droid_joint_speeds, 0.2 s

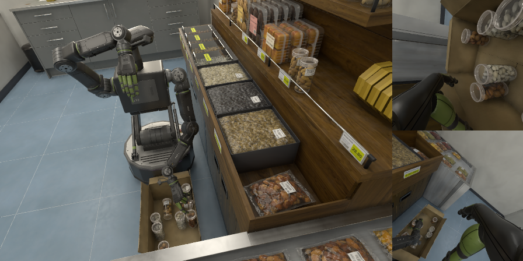R joints 145 15 -87 90 -72 97 -103, 360 13 919, 0 0 -100, 100 0 0, 96, tips 15 -12 123, 21 106 124, 4 106 125, -13 107 122, -28 104 102. L joints 32 6 -68 51 -24 -60 47, 532 141 205, 18 62 -76, -96 27 -1, 96, tips 15 12 123, 24 -106 124, 7 -106 126, -10 -40 66, -22 -39 60. Torso joints 14. Camera 1291 162 1419, -75 8 -66, 17 98 -8

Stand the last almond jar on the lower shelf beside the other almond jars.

[0.00, 0.00, 0.00, 0.00, 0.00, 0.00, 0.00, 0.00, 0.000, 0.000, 0.000, 0.000, 0.000, 0.000, 0.000, 0.000, 0.000, 0.000, 0.000, 0.000, 0.000, 0.000, 0.000, 0.01, -0.31, 0.17, -0.43, -0.07, -0.36, 0.32, 0.00, 0.000, 0.000, 0.000, 0.000, 0.000, 0.000, 0.000, 0.000, 0.000, 0.000, 0.000, 0.000, 0.000, 0.000, 0.000, 0.000]
